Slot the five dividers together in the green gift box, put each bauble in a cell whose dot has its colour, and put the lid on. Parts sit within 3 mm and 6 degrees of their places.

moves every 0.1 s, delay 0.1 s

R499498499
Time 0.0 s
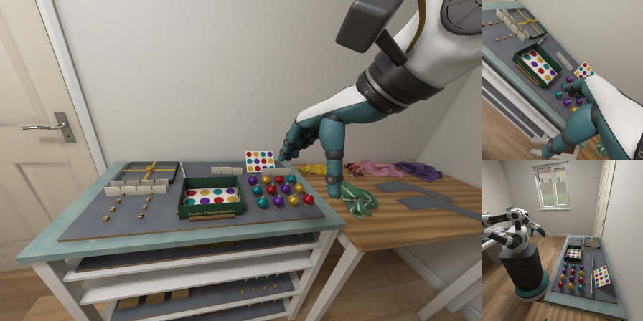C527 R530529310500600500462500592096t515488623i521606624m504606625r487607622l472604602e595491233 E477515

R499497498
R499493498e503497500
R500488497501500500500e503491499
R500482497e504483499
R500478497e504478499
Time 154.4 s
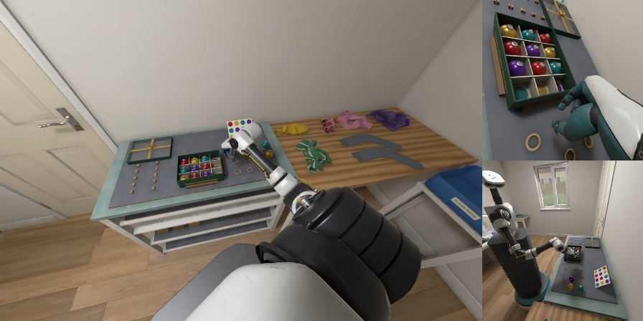C549 R488651390500600500415500553008t515531624i515563626m506543571r490540565l479539558e548615310 E458549

R552499525500487500500m500500502
R552499525500487500500m500500502
R551499525500486500500m500501502
R548500524500486500500
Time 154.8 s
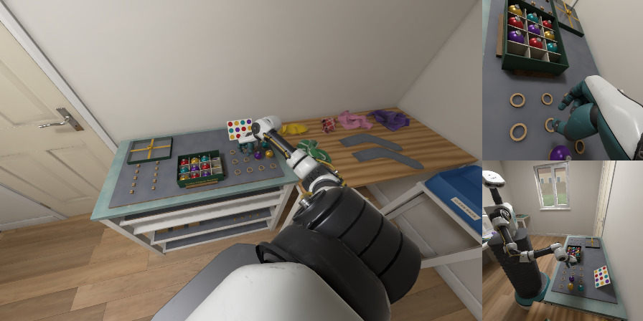C549 R508651400500600500407500537007t515531624i515563626m507543573r490540566l478539559e561603319 E458549

R543502521500487500500
R530509514500491500500
R517514507
R506513501
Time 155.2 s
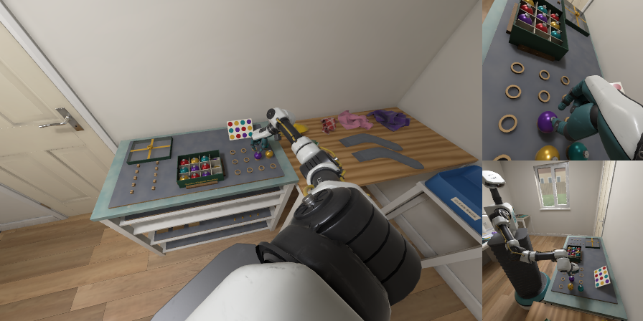C549 R523654408500600500403500523008t515531624i515563626m507544574r490540566l478539559e559595326 E458549

hold
hold
hold
hold
hold
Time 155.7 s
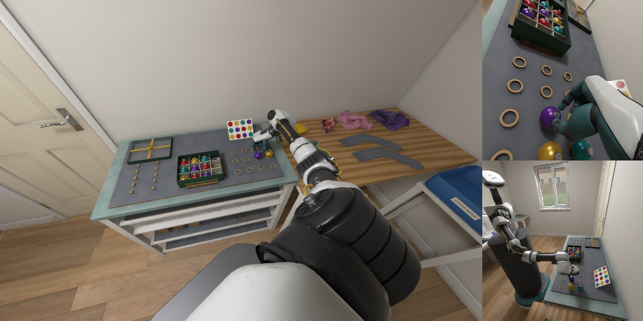C549 R524656408500600500403500523008t515531624i515563626m507544574r490540566l478539559e557595327 E458549

hold
R499497497
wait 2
R500498499
hold
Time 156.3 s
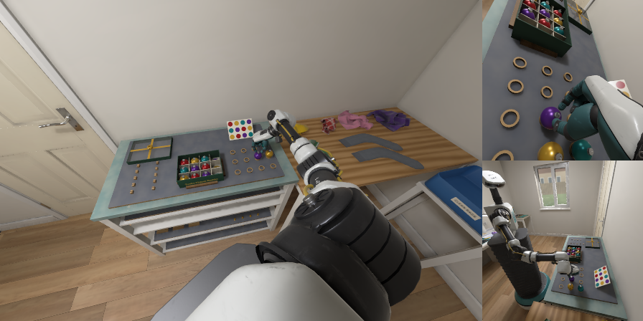C549 R524656408500600500403500523008t515531624i515563626m507544574r490540566l478539559e557596327 E458549

R500501499t499504500i500494500
R499505499
R498507499i501494500
Rt500503501i501494500
